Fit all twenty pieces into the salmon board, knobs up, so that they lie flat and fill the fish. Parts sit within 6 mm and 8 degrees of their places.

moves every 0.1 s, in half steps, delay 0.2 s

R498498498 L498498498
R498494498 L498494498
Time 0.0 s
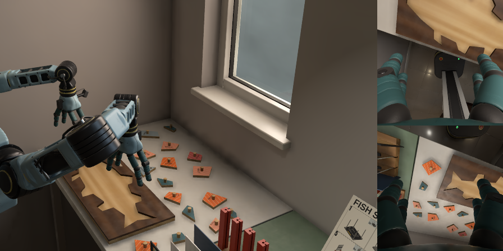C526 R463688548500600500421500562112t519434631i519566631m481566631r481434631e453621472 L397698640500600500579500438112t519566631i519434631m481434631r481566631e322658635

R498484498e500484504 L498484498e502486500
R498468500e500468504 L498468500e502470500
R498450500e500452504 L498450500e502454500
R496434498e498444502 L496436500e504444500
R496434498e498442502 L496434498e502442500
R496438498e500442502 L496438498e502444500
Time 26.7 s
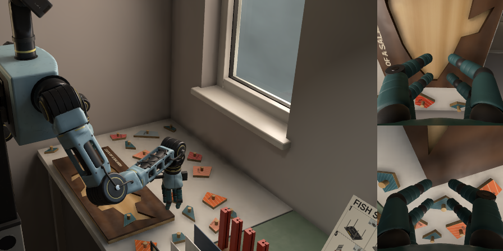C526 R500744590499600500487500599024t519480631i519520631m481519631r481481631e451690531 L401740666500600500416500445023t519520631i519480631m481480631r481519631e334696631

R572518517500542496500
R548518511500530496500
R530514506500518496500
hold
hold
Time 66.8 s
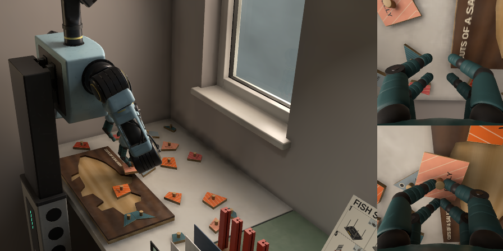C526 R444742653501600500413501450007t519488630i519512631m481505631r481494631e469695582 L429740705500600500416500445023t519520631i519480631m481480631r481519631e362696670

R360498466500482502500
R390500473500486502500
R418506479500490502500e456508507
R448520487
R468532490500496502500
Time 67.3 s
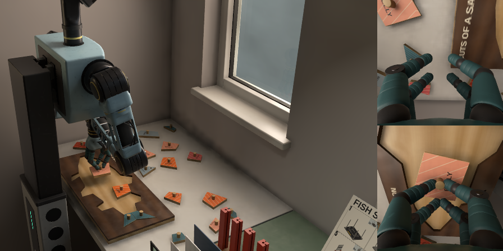C526 R415742646501600500421501439007t519488630i519512631m481505631r481494631e458698584 L429740705500600500416500445023t519520631i519480631m481480631r481519631e362696670

R484530494
hold
hold
hold
hold
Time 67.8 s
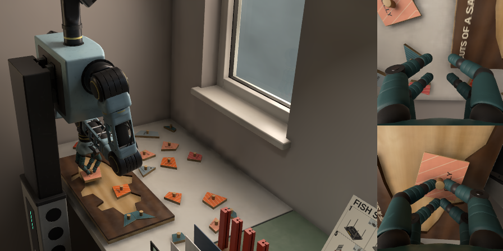C526 R410747644500600500422500437007t519488630i519512631m481505631r481494631e455699583 L429740705500600500416500445023t519520631i519480631m481480631r481519631e362696670

R502500498500498500500
R502500498500494498500
R502504498
R500508500
R500516500
R498520498
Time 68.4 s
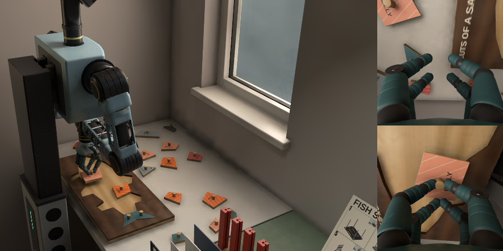C526 R410747644500600500424500435007t519488630i519512631m481505631r481494631e456699584 L429740705500600500416500445023t519520631i519480631m481480631r481519631e362696670

R498520496
R496516496
R496510496
hold
hold
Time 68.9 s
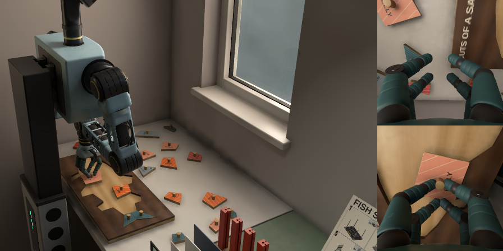C526 R410751644501600500424500435007t519488630i519512631m481505631r481494631e456699583 L429740705500600500416500445023t519520631i519480631m481480631r481519631e362696670

hold
Rt500503499i500494498m500493497r500507497 L514486514500504500500
Rt500501500i500501500m500501500r500501500 L530470532500508500500
Rt500498500i500502500m500502500r500498500 L557458559500516500500
Rt500496500i500504500m500504500r500496500 L577456579500522500500
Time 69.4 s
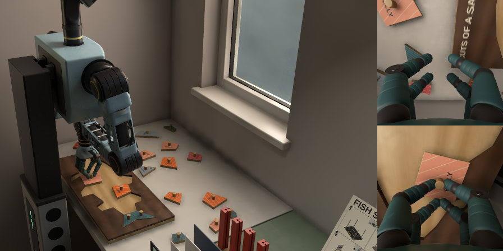C526 R410751644500600500424500435009t519487631i519512631m481506631r481494631e456699583 L431739706500600500416500446023t519520631i519480631m481480631r481519631e364697672

Rt500491500i500508500m500513500r500487500 L597468601500528500500
R500496500t500491500r500488500 L609480613500532500500
R502474498t500497500i500504500m500513500r500488500 L615490621500532500500
R504450496m500509500 L618494625502534498500
R516436490m500503500r500498500 L620494625502534498500
